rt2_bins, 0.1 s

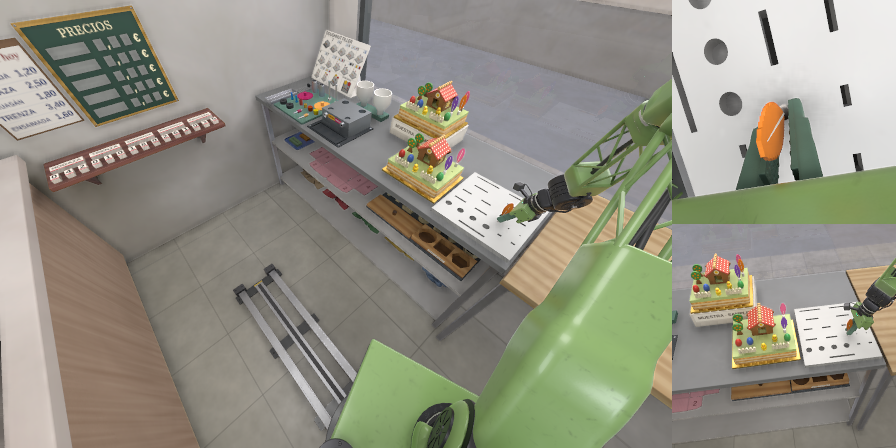R 840 -40 14, 14 38 -91, 94 -35 0, 11. Camera 6 230 760, 54 29 -79, 47 -88 0

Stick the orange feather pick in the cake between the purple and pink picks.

0 129 131 136 128 128 128 234
